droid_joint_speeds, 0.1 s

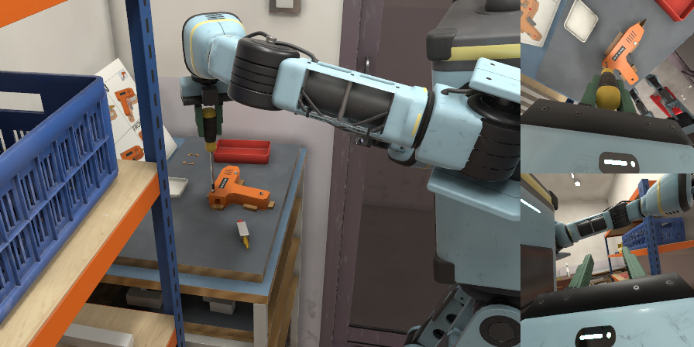R joints 6 19 -30 130 -58 42 -86, 258 10 1134, 6 87 48, 100 -9 3, 52. L joints 111 10 -104 60 -74 83 -3, 571 63 1076, 2 -3 -100, -77 -63 1, 29. Torso joints 507. Base. Camera 16 989 1571, 37 -79 -49, -91 -42 0

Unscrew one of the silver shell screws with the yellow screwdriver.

[0.00, 0.00, 0.00, 0.00, 0.00, 0.00, 0.00, 0.53, 0.10, -0.01, -0.15, 0.12, 0.01, -0.08, 2.19, 1.00, 0.000, 0.000, 0.000, 0.00]
